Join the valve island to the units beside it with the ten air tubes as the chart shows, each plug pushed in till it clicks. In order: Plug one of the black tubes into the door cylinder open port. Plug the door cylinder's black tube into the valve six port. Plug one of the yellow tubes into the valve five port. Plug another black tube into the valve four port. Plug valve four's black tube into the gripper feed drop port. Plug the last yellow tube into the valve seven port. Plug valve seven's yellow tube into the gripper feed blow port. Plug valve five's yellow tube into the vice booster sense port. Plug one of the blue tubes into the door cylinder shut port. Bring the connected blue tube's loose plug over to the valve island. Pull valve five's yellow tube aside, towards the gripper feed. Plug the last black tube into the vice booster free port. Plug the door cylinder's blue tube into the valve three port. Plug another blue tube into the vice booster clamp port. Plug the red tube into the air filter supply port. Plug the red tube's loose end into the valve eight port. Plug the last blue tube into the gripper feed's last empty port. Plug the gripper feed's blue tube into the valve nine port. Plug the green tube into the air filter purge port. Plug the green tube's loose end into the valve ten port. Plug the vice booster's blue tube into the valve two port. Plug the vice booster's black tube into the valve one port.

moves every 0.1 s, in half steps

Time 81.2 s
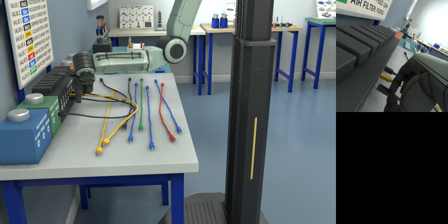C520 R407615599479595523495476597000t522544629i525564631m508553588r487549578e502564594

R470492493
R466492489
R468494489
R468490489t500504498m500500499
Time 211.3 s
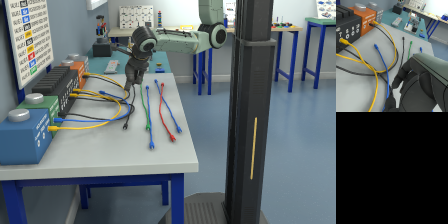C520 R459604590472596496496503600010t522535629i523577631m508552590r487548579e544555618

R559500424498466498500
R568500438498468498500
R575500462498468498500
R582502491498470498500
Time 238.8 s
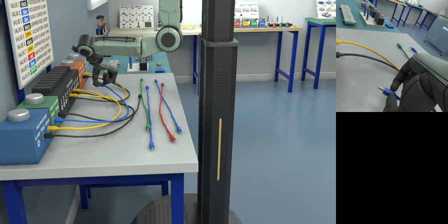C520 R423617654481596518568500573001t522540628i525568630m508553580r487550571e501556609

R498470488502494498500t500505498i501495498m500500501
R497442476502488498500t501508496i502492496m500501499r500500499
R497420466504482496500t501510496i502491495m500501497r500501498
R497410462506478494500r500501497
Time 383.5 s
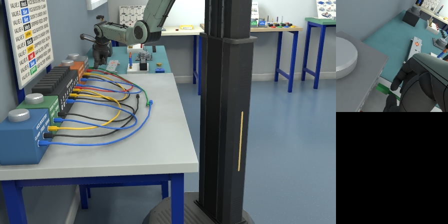C520 R401616732480598492495507600002t522541629i524571631m507553590r487548580e477554645

Rt500502500i500495500
Rt500503500i500494500
Rt500504500i500494500
Rt500504500
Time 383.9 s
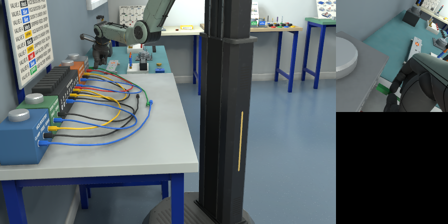C520 R401616732480598492495507600000t522543629i525565632m507553590r487548580e477554645

Rt500504500i500499499
Rt501504498i501495497
Rt501504497i501494496m500500498r500501498
R498500499m500500497
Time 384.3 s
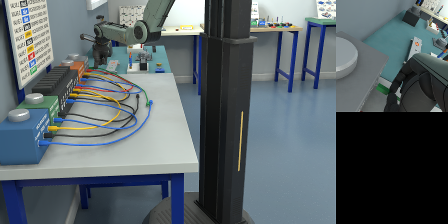C520 R401616732480598492495507600000t522544629i525564631m508553589r487549579e477554645

R489496499i501494497m500500497r500501497
R479492498m500500498
R470490494
R465492489
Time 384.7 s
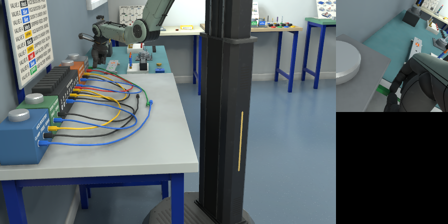C520 R399615732481598492495507600000t522544628i525564632m508553586r487549576e475552646

R468490493
R467488495m500500499
R466490501
R466492505
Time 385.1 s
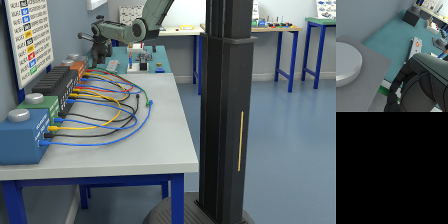C520 R399615733482598491496508600000t522545628i525565632m508553585r487549576e474552646

R469498505t500504499
R473502500i502493496r500500499
R488502496t501506498m500500499
R504502497i502492495r500500498
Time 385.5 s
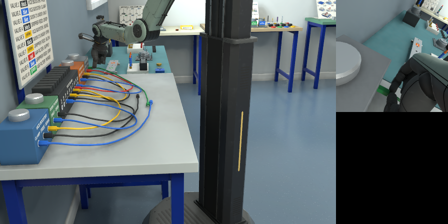C520 R399615733480598492495507600000t522544629i526564632m508553585r487549576e475552646

R506502496t501507497m500500498
hold
R504502497t500508496i501490494
hold
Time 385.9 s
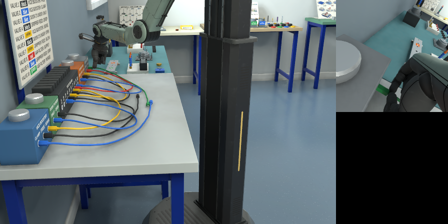C520 R399615732480598492495507600000t523544629i525564632m508553583r487549574e476553645

R503502499t501509496m500500499r499500499
Rt500505497i501495496m500500501r499500500
Rt500499499i500504498m500499504r500499503
Rt500495500i499510499m500500506r500499506
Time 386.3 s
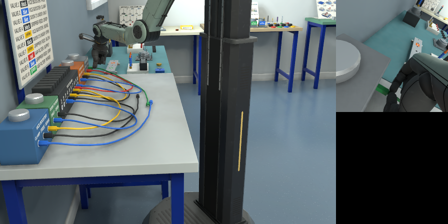C520 R399615732481598492495507600000t523544628i525565630m508552585r486549576e476553645

Rt499494500i499510500m500499504
R499500497m500500503
hold
hold
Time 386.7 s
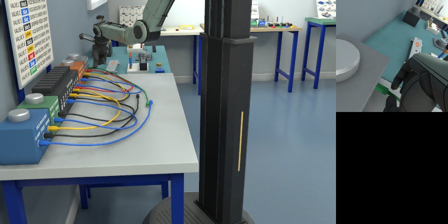C520 R400615732480598492495507600005t522539629i524574631m508552589r486548580e477553645

R502496501
R510480503
R521462502500498500500
R534452495500486500500
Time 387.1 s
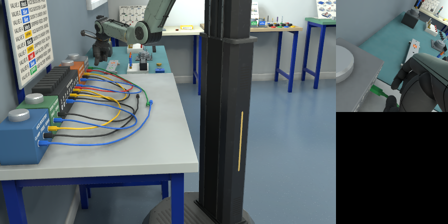C520 R403610733481598492493507600006t522538629i524574631m508552589r486548580e478554644

R540452482500472500500t501499500i500501500
R540466460500464500500t500496500i499504500
R536478442498462499500t500496500i499504500
R529488434498464499500
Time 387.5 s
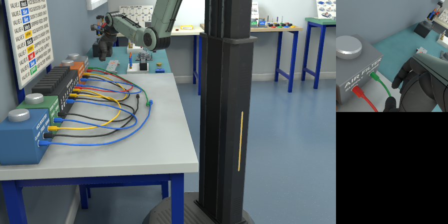C520 R411603723484598488468506594011t522535629i523578631m508552589r486548580e487560638

R522494437498468499500
R519496445498478499500
R516496454497488501500
R511498474
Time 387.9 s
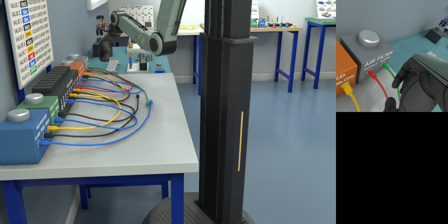C520 R415602712485598485455506589012t522534629i523578631m508552589r486548580e494565631

R502500492498498499500
hold
hold
R500498500
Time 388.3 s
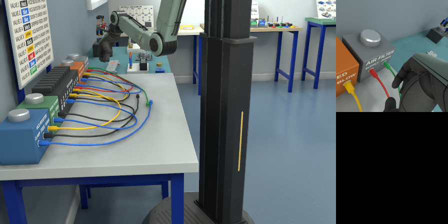C520 R415602712486598485455507589012t522534629i523578631m508552589r486548580e494565631

R503488499e501490498
R503474499e501474498
R500460500e500462500
R500452500e499458502
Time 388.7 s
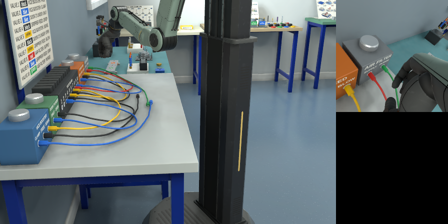C520 R415595711486598485455507589012t522534629i523578631m508552589r486548580e494560631

R500450500e499458502
R500456500e500458500
R500470500e501460498
R500486500e502476496
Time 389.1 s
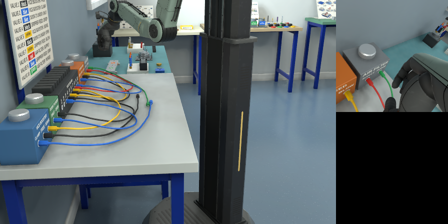C520 R415586712486598485455507589012t522534629i523578631m508552589r486548580e494551631

hold
hold
hold
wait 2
B500500498
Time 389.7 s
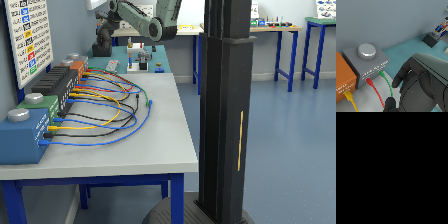C520 R415587712486598485455507589012t522534629i523578631m508552589r486548580e494550631

B500500493
B499500488
R500500500 B498500483
B498500479
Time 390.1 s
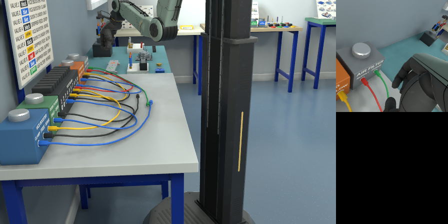C520 R419587715485598485457507590012t522534629i523578631m508552589r486548580e495550632

R502500501 B498500474
B498500469
B497500465
B497500462
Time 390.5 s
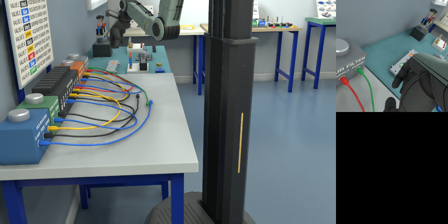C520 R430587726484598487466507594012t522534629i523578631m508552589r486548580e498550636

B497500457
B497500453
R502500501 B496500450
B495500447
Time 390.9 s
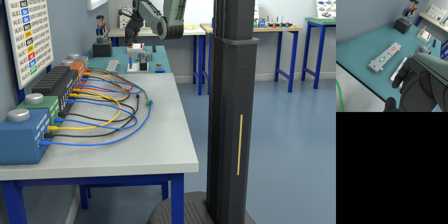C520 R448587740482598489479507598012t522534629i523578631m508552589r486548580e503550641

B495500443
B495500441
B495500438
B495500436
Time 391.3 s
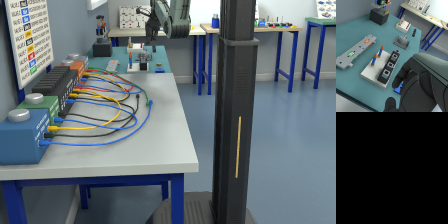C520 R475587754481598492497507600012t522534629i523578631m508552589r486548580e511550647

R500498500 B495500434
B495500433
B495500431
B494500430
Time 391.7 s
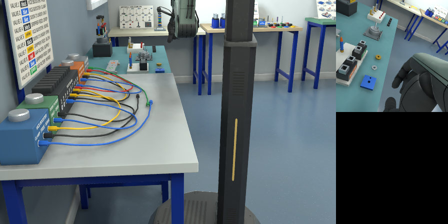C520 R507587764479598496517507598012t522534629i523578631m508552589r486548580e521550652

B494500430
B494500430
B494500429
B494501429
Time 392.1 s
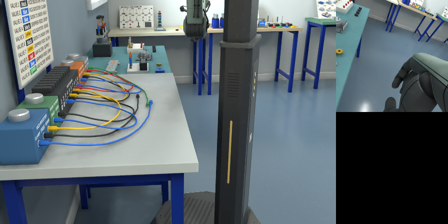C520 R538587768479598500536507593012t522534629i523578631m508552589r486548580e532550655

B495501430
B495501432
B495501433
B494501435
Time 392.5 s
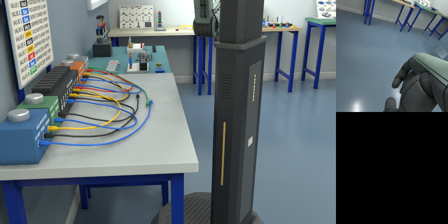C520 R577587763480598505557507582012t522534629i523578631m508552589r486548580e543550656

B495500437
B495500439
B495500441
B495500444
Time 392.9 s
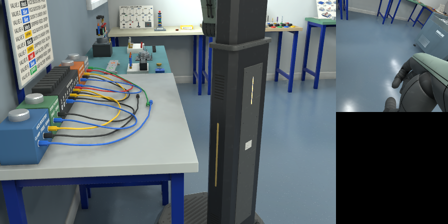C520 R607587753481598509571507570012t522534629i523578631m508552589r486548580e553550654

B496500448
B496500451
B497500454
B497500458
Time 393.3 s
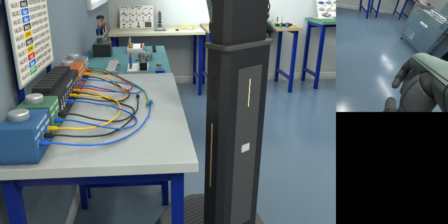C520 R629586741483598512581507558012t522534629i523578631m508552589r486548580e561550651

R497500500 B497500463
B497500467
B497500470
B498500475
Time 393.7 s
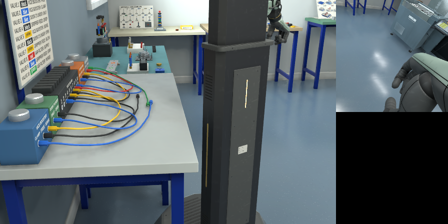C520 R643587731484598513587507550012t522534629i523578631m508552589r486548580e566550649

B499500480
R499500502 B499500485
R498500504 B499500490
B499500494
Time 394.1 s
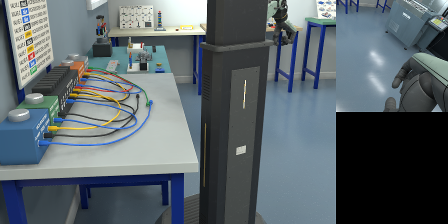C520 R649587726485598514589507545012t522534629i523578631m508552589r486548580e568550647

B497500498
B489500500
B476500501
B463500500
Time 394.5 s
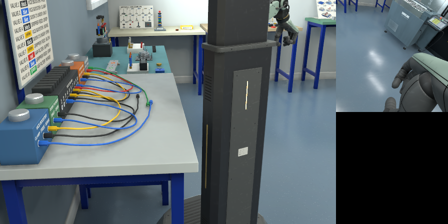C520 R651587722485598514589507545012t522534629i523578631m508552589r486548580e570550643

B454500500
B449500500
B448500500
B451500500
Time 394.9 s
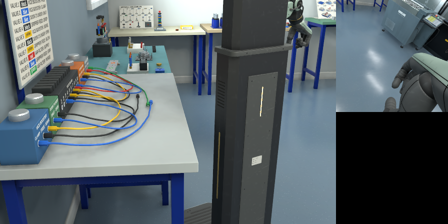C520 R661586702485598514589507545012t522534629i523578631m508552589r486548580e580550624

B458500500
B467500500
B480500500
hold
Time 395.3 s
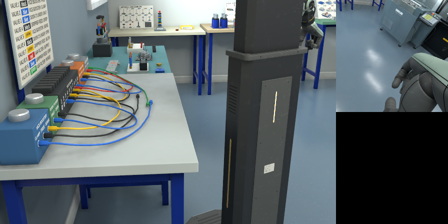C520 R667586689485598515589507545012t522534629i523578631m508552589r486548580e586550610

B500500504
B501500509
B500500515
B500500520
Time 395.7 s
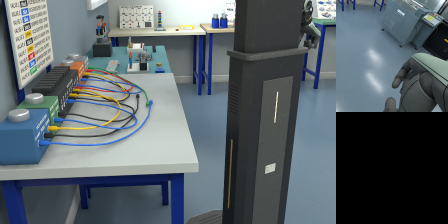C520 R665587691485598514588507546012t522534629i523578631m508552589r486548580e585550611

B500500525
R497500501 B500500529
B500500534
B500500538
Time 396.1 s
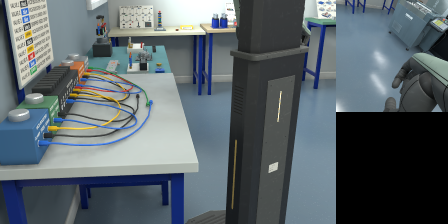C520 R655587698483598513584507553012t522534629i523578631m508552589r486548580e582550612

B500500542
B500500547
B500500551
B500500554
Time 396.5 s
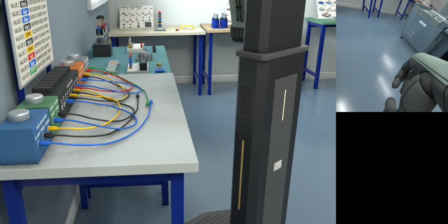C520 R635587710482598510575507566012t522534629i523578631m508552589r486548580e576550614

B500500557
R497500500 B500500560
B500500563
B500500565
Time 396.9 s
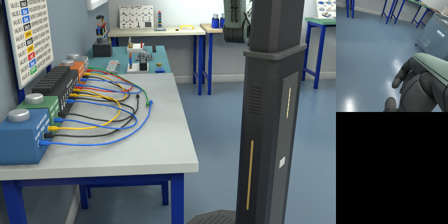C520 R608587720480598506562507578012t522534629i523578631m508552589r486548580e567550614

B500500567
B500500568
B500500570
B500500570
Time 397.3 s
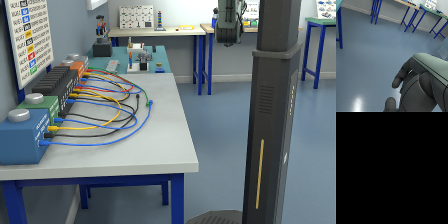C520 R576587725479598502544507589012t522534629i523578631m508552589r486548580e558550613

B500500570
B500500570
B500500569
B500500568
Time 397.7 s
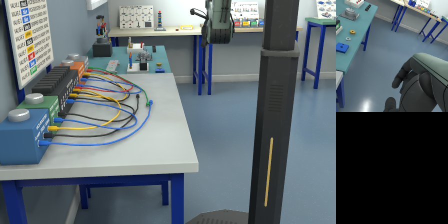C520 R543587723479598498524507597012t522534629i523578631m508552589r486548580e549550610

B500500567
B500500566
B500500563
B501500561
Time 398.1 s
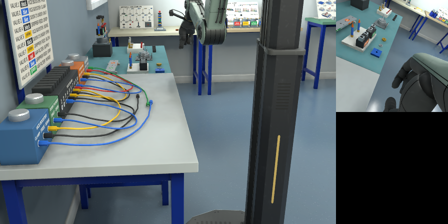C520 R513587715480598494504507600012t522534629i523578631m508552589r486548580e542550606

B501500558
B500500555
B499500552
B500500548
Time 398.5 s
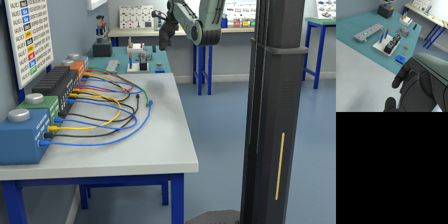C520 R489587703482598491487507599012t522534629i523578631m508552589r486548580e536550601

R502498500 B500500544
B500500539
R500500502 B500500535
B500500530
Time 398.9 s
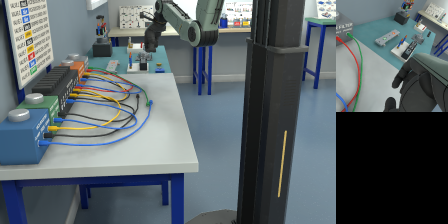C520 R475586694483598489476507597012t522534629i523578631m508552589r486548580e533550597

R502500500 B500500525
B500500520
B500500515
R502500501 B500500510
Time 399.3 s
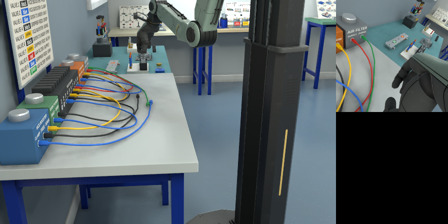C520 R466587686484598487469507595012t522534629i523578631m508552589r486548580e531550594

B500500505
hold
hold
R503506478500490500500
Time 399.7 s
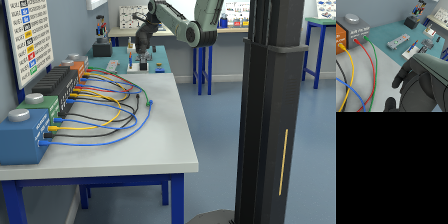C520 R465587686484598487468507594012t522534629i523578631m508552589r486548580e531550594

R509512454500480500500
R511516440500474500500
R511516434500468500500
R512518432500464500500
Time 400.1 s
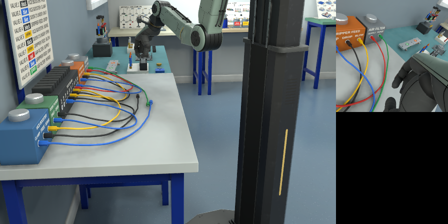C520 R467590674487598485451507587012t522534629i523578631m508552589r486548580e536553586

R512518432500464500500
R511518434498464499500
R509518434497464501500
R510518432497464501500
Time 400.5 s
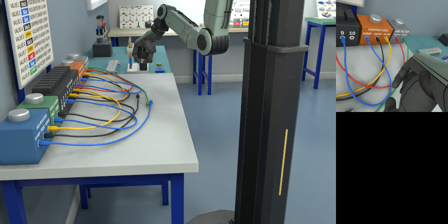C520 R469594659491598482429507570012t522534629i523578631m508552589r486548580e541555578

R512518430498466499500
R512518432498466499500
R512518432498464499500
R510518432498464499500
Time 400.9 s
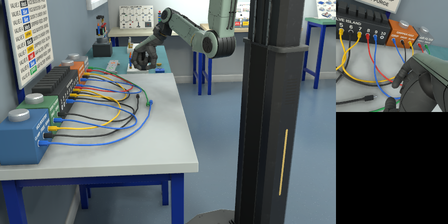C520 R472597645496598481415507552012t522534629i523578631m508552589r486548580e545556571

R510518432498464499500
R510518432497464501500
R510520432497464501500
R511528434500464500500
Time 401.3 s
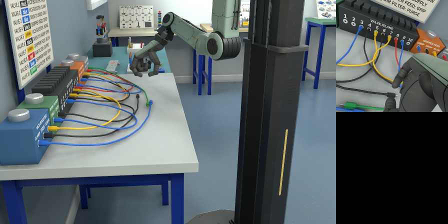C520 R475602628502598480403507523012t522534629i523578631m508552589r486548580e548556565

R508534442500466500500
R505540451498468499500
R505542464498472499500
R504544474498482499500
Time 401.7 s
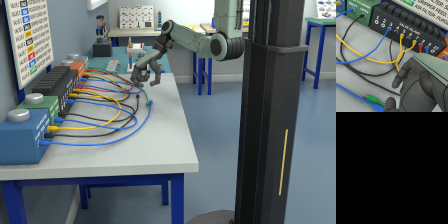C520 R477610617507598482400507499012t522534629i523578631m508552589r486548580e550556562

R504540482498492499500
R501524490
hold
R500500500
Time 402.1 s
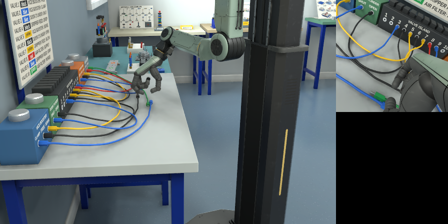C520 R477616615508598481400507495012t522534629i523578631m508552589r486548580e551556561

hold
R501502498t500502500i500498500
R499506483497504501500t500505500i501495500
R497510465496510501500i501495500
R495512456496512501500i501495500
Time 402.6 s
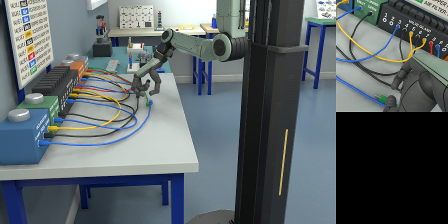C520 R476617611507597479400507498006t522538629i524575631m508552589r486548580e553556559

R495514456496512501500i500495500
R497514457496512501500t500501500i500496500
R497516459496512501500t500501500
R497524470496512501500t500503500
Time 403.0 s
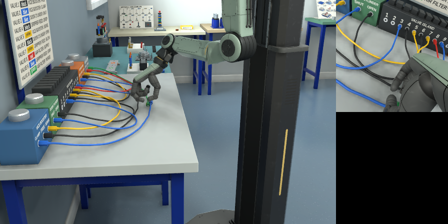C520 R476620601505597475401507507002t522540629i524570631m508552589r486548580e558555553

R498532480496510501500t500499500
R499532489t500502499i500497499m500500499r500500499
R499524496t501502498i501496498m500500498r500500498
R500512500t500501499i500500499
